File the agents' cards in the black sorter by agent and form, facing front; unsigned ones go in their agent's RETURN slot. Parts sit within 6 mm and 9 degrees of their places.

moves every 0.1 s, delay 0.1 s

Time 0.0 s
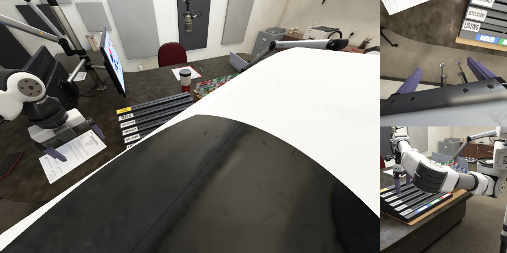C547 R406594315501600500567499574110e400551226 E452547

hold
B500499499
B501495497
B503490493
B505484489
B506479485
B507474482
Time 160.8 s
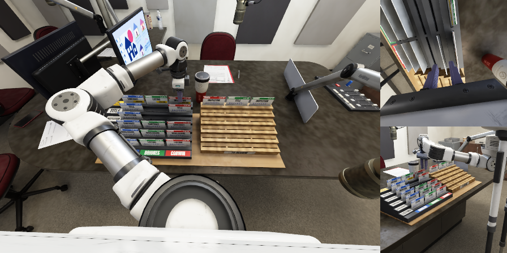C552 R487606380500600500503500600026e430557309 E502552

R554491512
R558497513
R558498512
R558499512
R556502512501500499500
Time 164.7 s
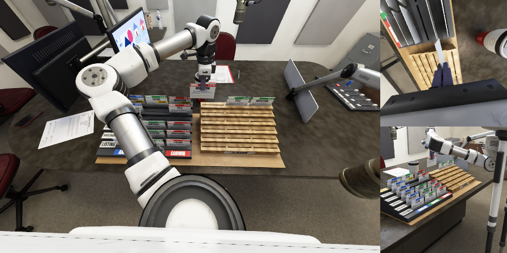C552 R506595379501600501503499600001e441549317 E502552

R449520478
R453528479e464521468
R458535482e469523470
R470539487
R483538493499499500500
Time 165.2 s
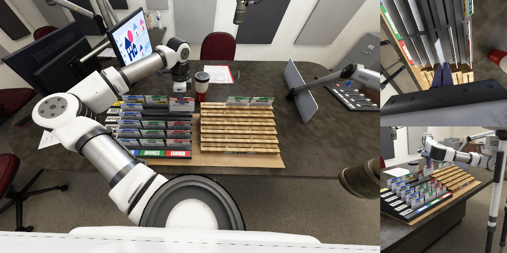C552 R485608370501600500503500600001e426556304 E502552

R494529497
R498520499
R499510500
R500504500
hold
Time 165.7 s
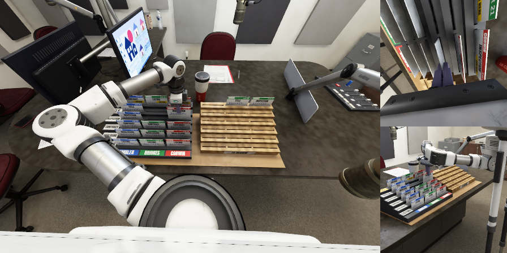C552 R483619368501600500503500600001e423563301 E502552

hold
R500502500500501500500
R500505500
R500507500
R500507501
R500508501
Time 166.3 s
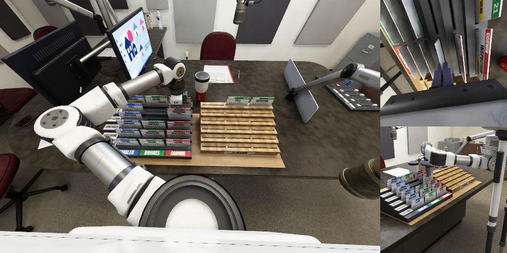C552 R483621368501600499503501600001e422563301 E502552

R500511500
R500514500
R500515500
R500512500
R500509500501500500500
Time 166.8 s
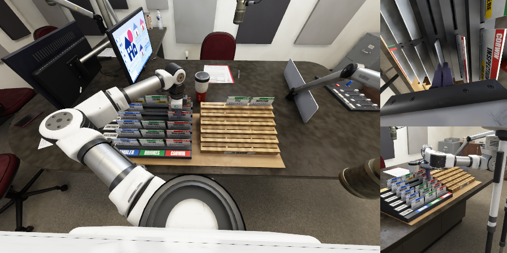C552 R483627368501600499504501600001e422567301 E502552

R500505500
hold
hold
R500501500500500500525
hold
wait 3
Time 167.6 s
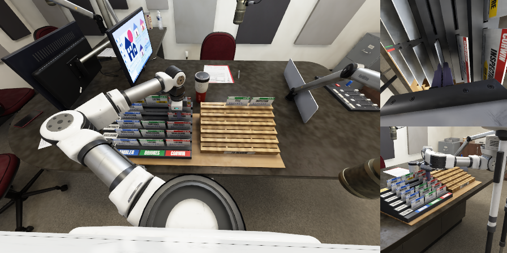C552 R483628368501600500504500600001e422567301 E502552

hold
R500500500
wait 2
R500490500
R500478500
R500464500
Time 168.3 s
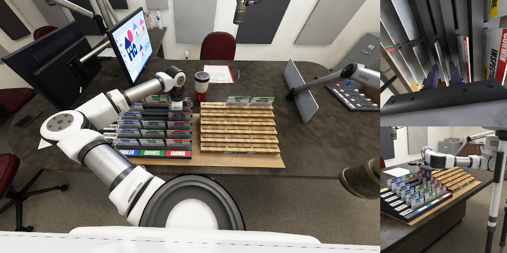C552 R483628368501600500504500600026e422567301 E502552

R503458500
R515459503
R529467507
R544478511
R552488513
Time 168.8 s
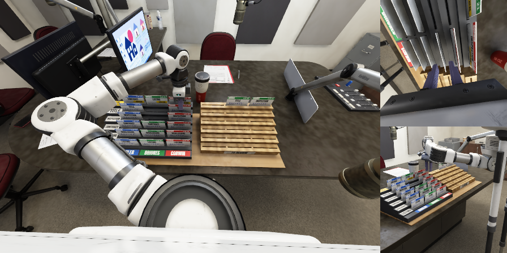C552 R488609370501600500503500600026e426557304 E502552

R557494514
R557496515
R557496515
R557496514
R558496514
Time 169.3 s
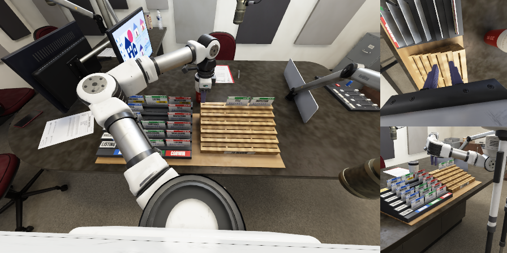C552 R518605378500600500503500600026e448553325 E502552

R558496514
R557496514
R557496514
R557497515
R555499514
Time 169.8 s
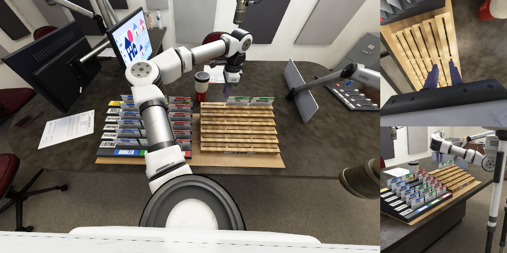C552 R544603384500600499503501600026e469552335 E502552

R542507511
R526513507
R511516504
R504514501
R501509500
